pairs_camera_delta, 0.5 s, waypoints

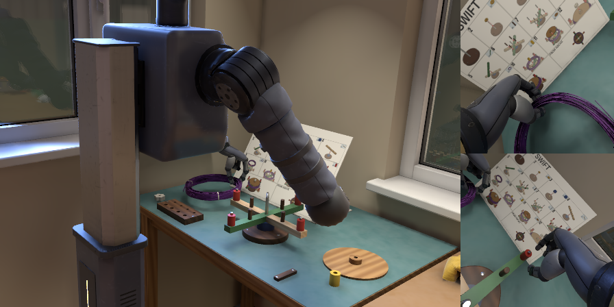R 216 109 1554, 3 90 43, 39 -40 83, 23, tips 15 20 124, 15 73 125, 7 43 74, -10 40 66, -22 39 59. L 22 94 1789, -4 96 28, -91 9 -41, 15, tips 15 -30 125, 23 -59 125, 7 -60 125, -10 -42 57, -22 -41 51. Base. Camera 658, 4 -96 -28

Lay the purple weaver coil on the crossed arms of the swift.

R: position x=+20 y=+35 z=-115 rotation rx=-1.0 ry=+3.8 rz=+6.8 grip=+1 thumb thumb_x=+0 thumb_y=+0 thumb_z=+0 index index_x=-1 index_y=+0 index_z=+0 middle middle_x=+0 middle_y=+0 middle_z=+0 ring ring_x=+0 ring_y=+0 ring_z=+0 little little_x=+0 little_y=+0 little_z=+0 | L: position x=+43 y=-65 z=-92 rotation rx=-0.5 ry=+6.0 rz=+2.8 grip=-14 thumb thumb_x=+2 thumb_y=-23 thumb_z=-8 index index_x=-2 index_y=+11 index_z=-4 middle middle_x=-1 middle_y=+11 middle_z=-5 ring ring_x=+1 ring_y=+1 ring_z=+0 little little_x=+0 little_y=+0 little_z=+0 | base forward=+0 left=+0 turn_left=+0.0
